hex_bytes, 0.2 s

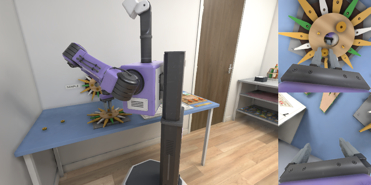R -178 378 1176, 0 100 0, -38 0 -92, 94. L -245 408 917, -1 100 0, -76 0 -65, 24. Base. Camera 455, -1 29 96, 100 2 0

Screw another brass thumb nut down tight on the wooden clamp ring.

8008008008008008000048008008008057FBD11D10800800800
